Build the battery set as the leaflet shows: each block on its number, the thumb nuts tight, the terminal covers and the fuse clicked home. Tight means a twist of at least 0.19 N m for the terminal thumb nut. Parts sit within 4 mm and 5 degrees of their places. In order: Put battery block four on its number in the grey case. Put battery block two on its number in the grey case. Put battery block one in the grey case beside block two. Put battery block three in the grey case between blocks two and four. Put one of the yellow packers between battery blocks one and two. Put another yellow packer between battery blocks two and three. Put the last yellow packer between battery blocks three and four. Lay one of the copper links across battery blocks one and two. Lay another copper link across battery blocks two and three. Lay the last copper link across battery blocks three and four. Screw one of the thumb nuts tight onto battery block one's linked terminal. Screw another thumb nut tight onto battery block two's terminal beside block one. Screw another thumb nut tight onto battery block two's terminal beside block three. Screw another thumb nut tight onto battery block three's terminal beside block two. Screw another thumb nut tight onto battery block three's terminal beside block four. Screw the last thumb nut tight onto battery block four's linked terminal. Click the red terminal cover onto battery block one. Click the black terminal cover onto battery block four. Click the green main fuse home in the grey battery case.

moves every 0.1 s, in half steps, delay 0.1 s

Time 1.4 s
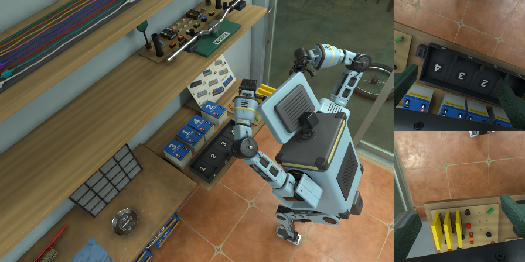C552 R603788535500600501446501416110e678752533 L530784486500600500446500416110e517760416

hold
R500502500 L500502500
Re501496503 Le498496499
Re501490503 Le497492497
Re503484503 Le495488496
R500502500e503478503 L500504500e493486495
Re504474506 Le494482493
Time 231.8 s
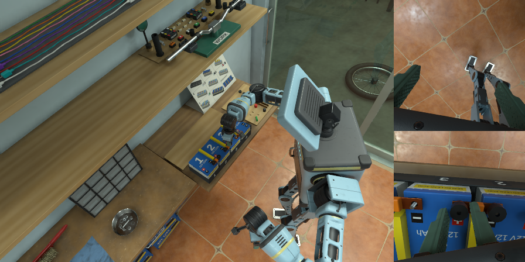C552 R501839479500600500461500408030e549796538 L518812335500600500494500600104e571772280

R500500500500386500500e498484504
R500500500500388500500
R500498500499388502500
R500500500500386500500
R500500500500386500500
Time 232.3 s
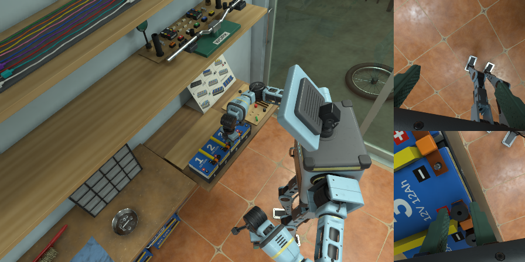C552 R501839479500600500570500428030e549793538 L518812335500600500494500600104e571772280

R500500500500388500500e499488502
R500500500500388500500
R500500500499386502500
R500500500499386502500
R500500500502386501500
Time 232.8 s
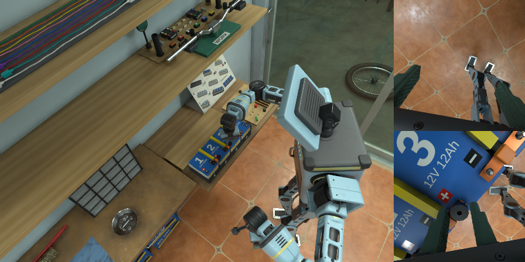C552 R501839479500600499596500527030e549791539 L518812335500600500494500600104e572772280

R500500500502386501500e497488501
R500500500500396500500
R500500500500434500500
R500500500500476500470
hold
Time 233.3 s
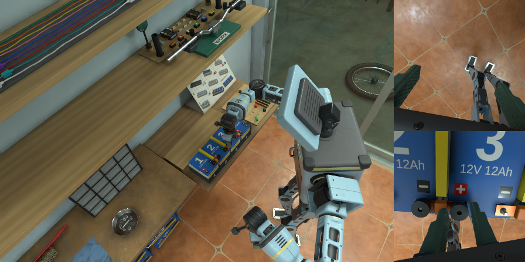C552 R501839479500600500536500593030e549789539 L518812335500600500494500600104e571772280

hold
hold
hold
hold
R500500500500546500500
R500500500500590500500
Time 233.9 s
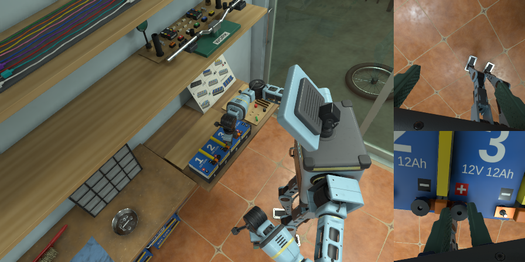C552 R501839479500600500539500592023e549789539 L518812335500600500494500600104e571772280

R500500500500606500500e502502501
R500500500500608500500
R500500500500610500500
R500500500500608500500
R500500500500608500500
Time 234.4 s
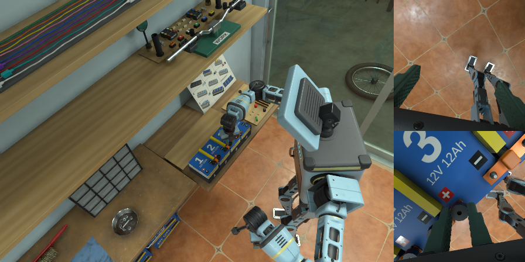C552 R501839479500600500599500516023e549791538 L518812335500600500494500600104e571772280

R500500500500606500500
R500500500500608500500e502502501
R500500500500608500500
R500500500500608500500
R500500500500610500500
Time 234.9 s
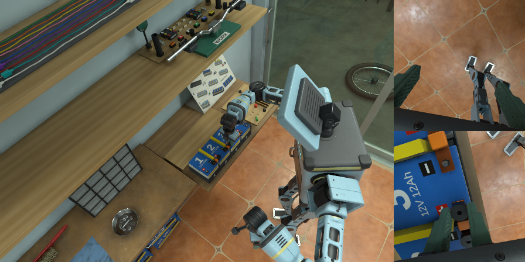C552 R501839479500600500566500425023e549793538 L518812335500600500494500600104e572772280

R500500500500608500500
R500500500500608500500
R500500500500608500500e500504500
R500500500500608500500
R500500500500608500500
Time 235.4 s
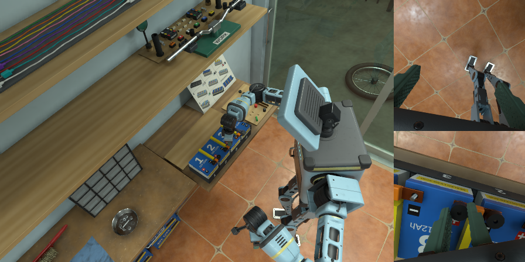C552 R501839479500600500471500404023e549795538 L518812335500600500494500600104e571772280

R500500500500608500500
R500500500500610500500
R500498500500610500500e501508498
R500498500498608499500
R500498500498600499500
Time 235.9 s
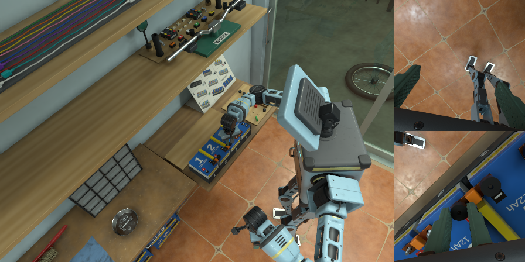C552 R501839479500600500403500475023e549798537 L518812335500600500494500600104e571772280

R500498500500564500500
hold
hold
R500498500500500500500
R500498500500500500510
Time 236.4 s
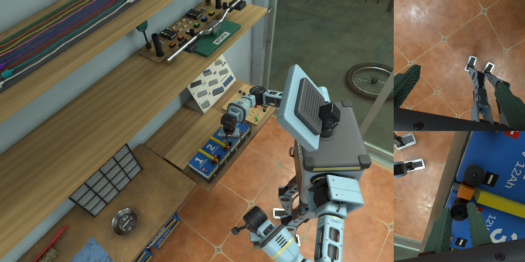C552 R501839479500600500401500513023e550800536 L518812335500600500494500600104e571772280

R500498500500500500508
R500500500
hold
R500502500500492500500
R500500500500452500500
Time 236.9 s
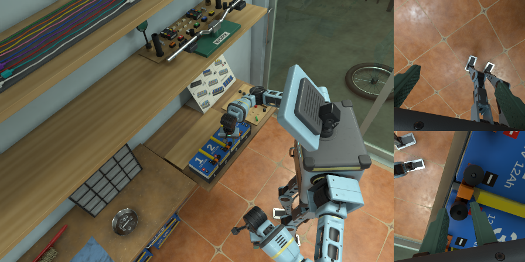C552 R501839479500600500401500513031e550800536 L518812335500600500494500600104e571772280

R500500500500410500500e498484504
R500500500500392500500
R500500500500386500500
R502502501500386500500
R500500500500388500500
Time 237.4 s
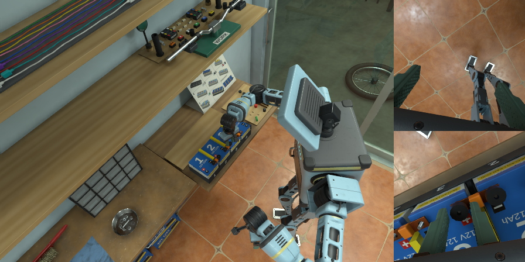C552 R501839479500600500427500432031e549797537 L518812335500600500494500600104e571772280

R500498500499388502500e498484504
R500498500499386502500
R499500502502386501500
R500502500502386501500
R500500500500388500500
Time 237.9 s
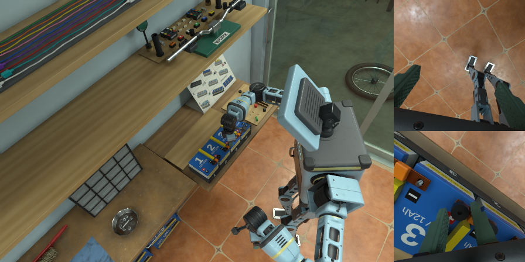C552 R501839479500600500525500403031e549794538 L518812335500600500494500600104e571772280

R500498500500386500500e498486504
R500500500500386500500
R500500500500386500500
R500500500500386500500
R500500500500388500500
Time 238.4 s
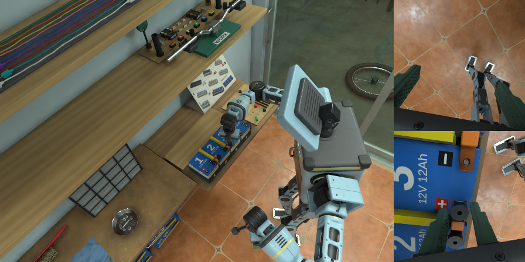C552 R501839479500600500597500476031e549792538 L518812335500600500494500600104e571772280

R500500500500388500500e499486502
R500500500499388502500
R500498500499386502500
R500500500500386500500
R500500500502386501500
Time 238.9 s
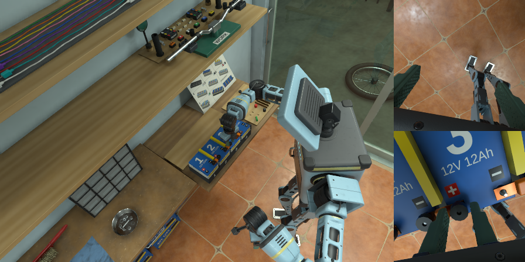C552 R501839479500600500568500573031e549790539 L518812335500600500494500600104e571772280

R500500500500394500500e499490502
R500500500500436500500
R500500500500478500470
hold
R500500500
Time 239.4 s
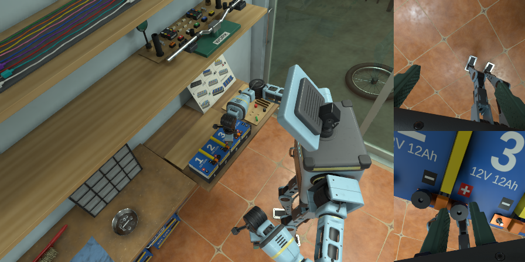C552 R501839479500600500513500599023e549788539 L518812335500600500494500600104e571772280

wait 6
R501500503
hold
hold
R501500503500544500500
R499500502500590500500
R499500502500608500500
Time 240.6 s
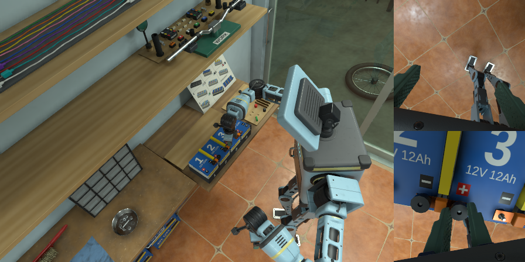C552 R501839479500600500535500594023e549789539 L518812335500600500494500600104e571772280

R501500503500608500500
R501500503500610500500e502502501
R501500503500610500500
R501500503500608500500
R501500503500608500500
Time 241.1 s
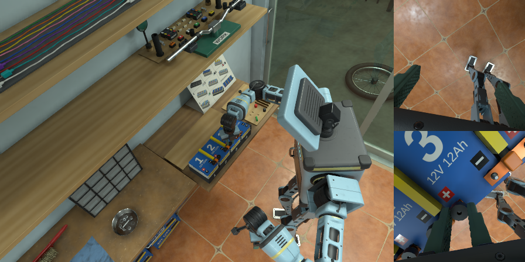C552 R501839479500600499596500529023e549791539 L518812335500600500494500600104e572772280

R501500503501608498500
R501500503501608498500e499502497
R501498503501608498500
R501498503501610498500
R501498503501608498500
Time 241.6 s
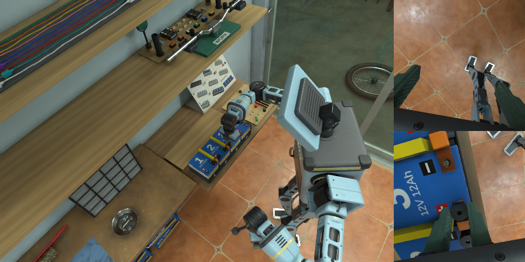C552 R501839479500600500568500426022e549793539 L518812335500600500494500600104e572772280

R499498502500608500500
R499498502500608500500
R499498502500608500500e500504500
R499498502500610500500
R499498502500610500500
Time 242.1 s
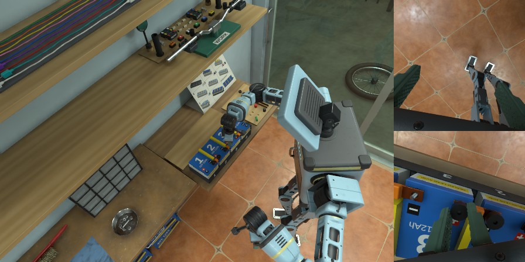C552 R501839479500600500473500404022e549795538 L518812335500600500494500600104e571772280

R499498502500608500500
R499498502500608500500
R499498502500608500500e501506498
R499498502500600500500
R499498502500564500500
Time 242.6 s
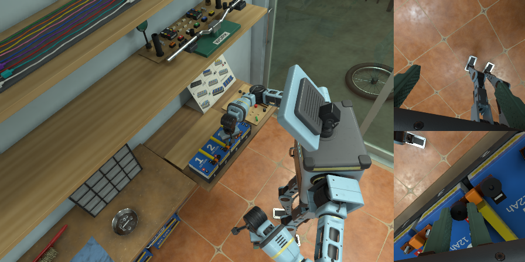C552 R501839479500600500404500472022e550798537 L518812335500600500494500600104e571772280

hold
hold
hold
R499498502500500500510
R499498502500500500508
hold
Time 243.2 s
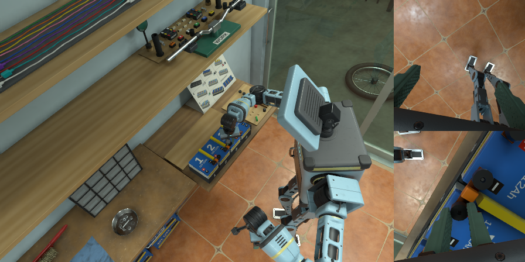C552 R501839479500600500400500491026e550799537 L518812335500600500494500600104e571772280

hold
R501500498500474500500
R501500498500428500500
R500500500500398500500
R500500500500388500500e500484506
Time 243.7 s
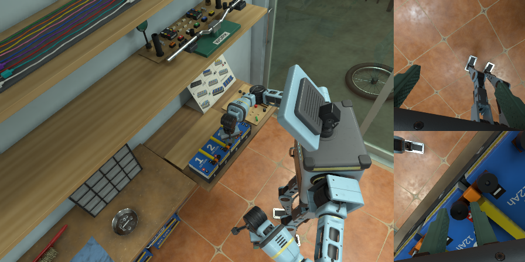C552 R501839479500600500403500476030e550798537 L518812335500600500494500600104e571772280

R502500501500388500500
R500498500500386500500
R500500500500384500500
R500500500500388500500
R500500500500386500500e500486504
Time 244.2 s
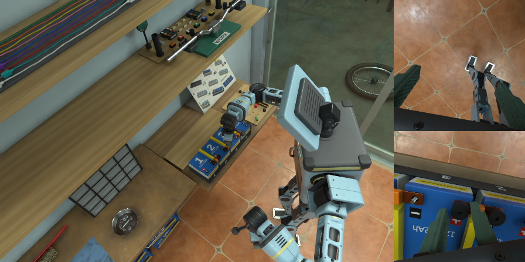C552 R501839479500600500483500401030e549795538 L518812335500600500494500600104e571772280

R500500500499388502500
R500500500499388502500
R500500500502386501500
R500498500502386501500
R500500500500386500500e499486502
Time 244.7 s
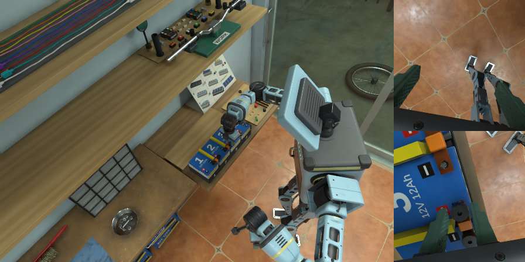C552 R502839479500600500578500438030e549793538 L518812335500600500494500600104e571772280

R500500500500386500500
R500500500500388500500
R500500500500386500500
R500500500500386500500
R500500500500388500500e498488504
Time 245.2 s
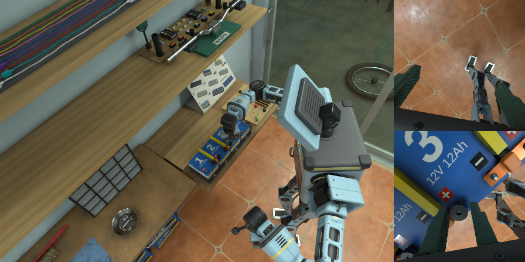C552 R502839479500600500592500540030e549791539 L518812335500600500494500600104e571772280

R500500500499388502500
R500500500499386502500
R500498500500386500500
R500500500500412500500
R500500500500458500500
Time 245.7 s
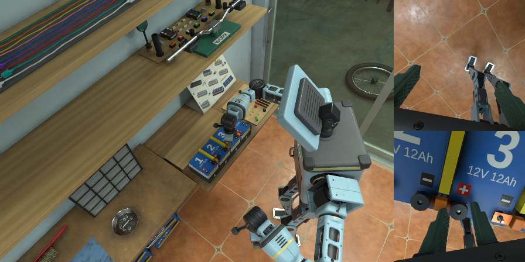C552 R502839479500600500510500600030e549789539 L518812335499600500494500600104e571772280

R499500502500488500470
R500500500
hold
hold
hold
hold
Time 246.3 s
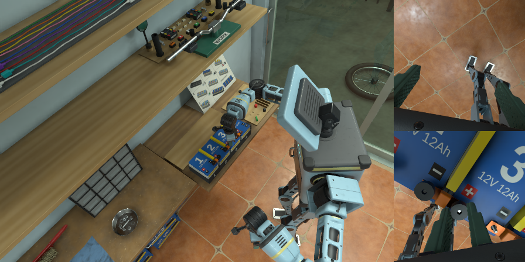C552 R501839479500600500490500600022e549789539 L518812335500600500494500600104e571772280

R499500502500546500500e502496501
R499500502500592500500
R499500502500606500500
R499500502500608500500
R501500503500608500500
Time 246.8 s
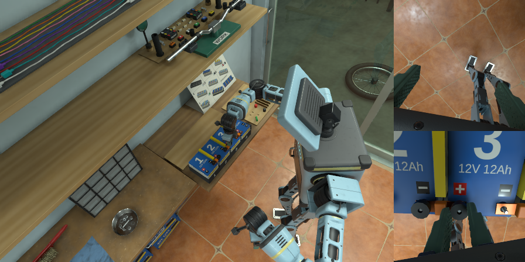C552 R501839479500600500551501586022e549789539 L518812335500600500494500600104e572772280

R501500503501608498500e500502500
R501500503501608498500
R501500503500608500500
R501500503501608498500
R501500503501610498500
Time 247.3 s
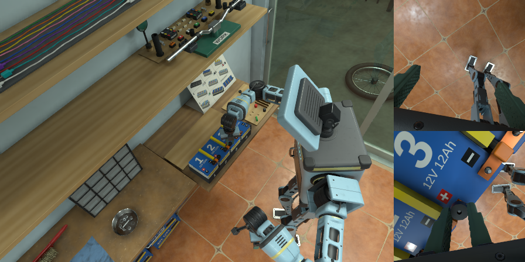C552 R501839479499600500600501501022e549791539 L518812335500600500494500600104e571772280

R501500503500608500500
R501500503499608497500e500502500
R501500503499608497500
R501500503500608500500
R501500503500608500500
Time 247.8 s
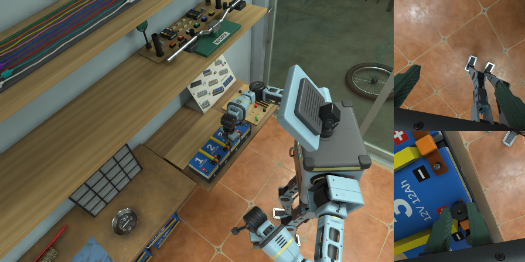C552 R501839479500600500561500421022e549793538 L518812335500600500494500600104e571772280

R501500503498610499500
R502500501498608499500
R502500501498608499500e501504498
R502500501498608499500
R502500501498608499500
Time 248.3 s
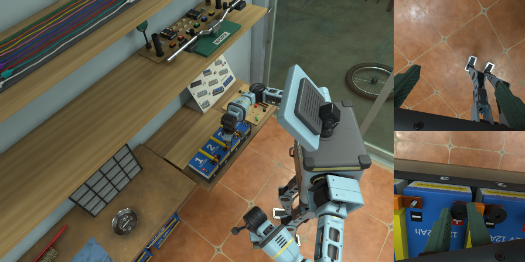C552 R501839479500600500455500411022e549795538 L518812335500600500494500600104e572772280

R500498500498608499500
R500498500500602500500
R500498500500564500500
hold
hold
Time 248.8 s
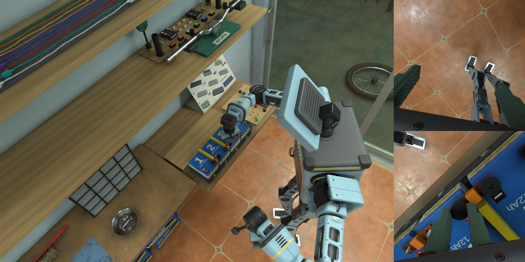C552 R501839479500600500406500467022e550798537 L518812335500600500494500600104e571772280

hold
R500498500500504500500
R500500500500504500510
R500500500500504500508
R501496503500502500500
R501476507500496500500e499482508
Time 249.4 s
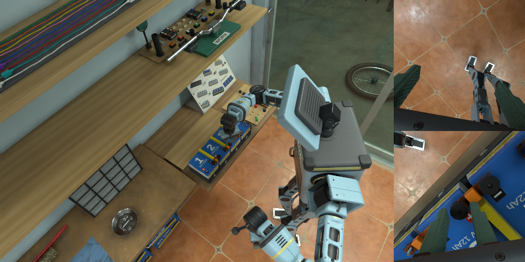C552 R501839479500600500405500468030e550798537 L518812335500600500494500600104e572772280

R506458517500486500506e504464517
R514464551500462500500e527466539
R524480585500436500500e554476559
R530494601500422500500e566484566
R529498605500418500500e572484562
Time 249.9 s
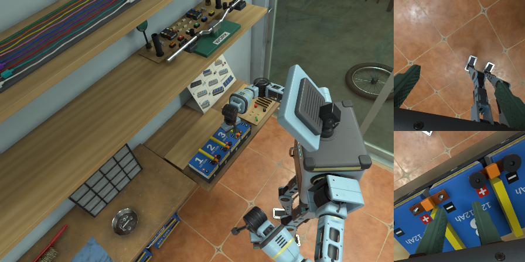C552 R505832493499600500422500437036e556792545 L518812335500600500494500600104e572772280

R528500602500420500500
R526498601500420500500
R528502602500418500500
R527502604500418500500
R529500605502418501500
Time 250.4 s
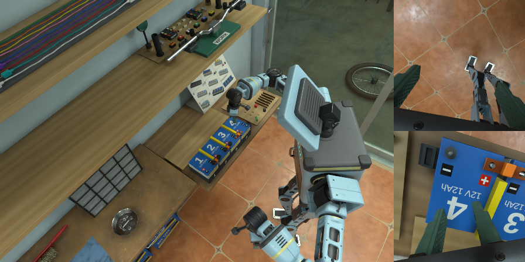C552 R512831518500600499480499402036e576788560 L518812335500600500494500600104e572772280

R528500602502418501500
R527500604500416500500
R528500602500418500500
R526500601502420501500
R525500599502422501500
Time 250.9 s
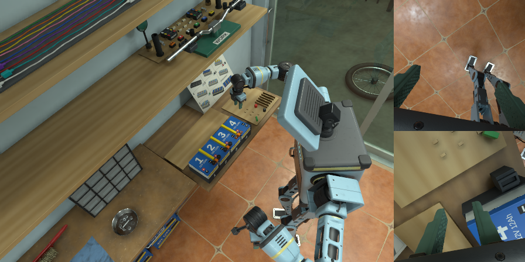C552 R521831550500600500561500420036e595783566 L518812335500600500494500600104e571772280

R527502597500422500500
R527504599499422502500
R525512599501422503500
R526522597502422501500
R526534597502422501500
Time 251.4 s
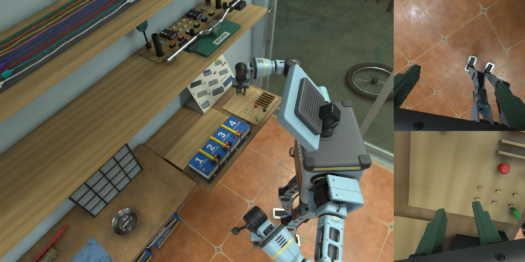C552 R529833577500600499598500481036e604780568 L518812335500600500494500600104e572772280

R526546595501424503500
R524556590501430503500
R522562580502436501500
R516558562502448501500
R510546545502464501500
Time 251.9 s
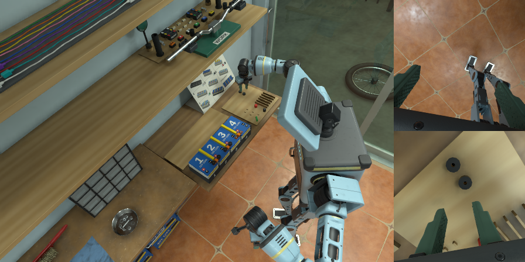C552 R536847601500600499589500545036e605782568 L518812335500600500494500600104e572772280

R505528524502480501500
hold
hold
hold
hold
